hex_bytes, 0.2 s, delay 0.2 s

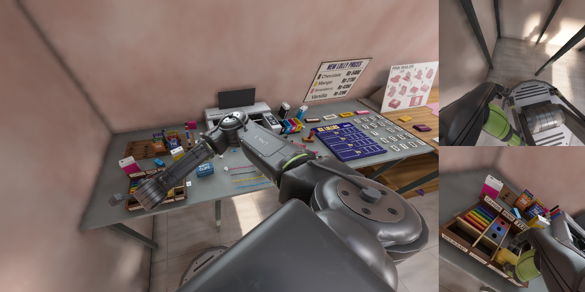R -220 560 260, -2 100 -1, -25 1 97, 20, tips 15 30 124, 23 65 125, 6 64 125, -10 43 56, -22 42 51. L -205 787 -105, 67 74 -4, 53 -52 -67, 96, tips 15 12 123, 21 -106 124, 4 -106 125, -13 -107 122, -28 -104 102. Base. Head -33 48. Camera 1418, 0 74 67, 100 0 0

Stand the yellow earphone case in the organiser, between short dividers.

7F980A80A800800800F3C7F478E82680E83280D80A83E825800800800800800800800800800800800800000800800800800800800800800800800800800800800800800800800800800
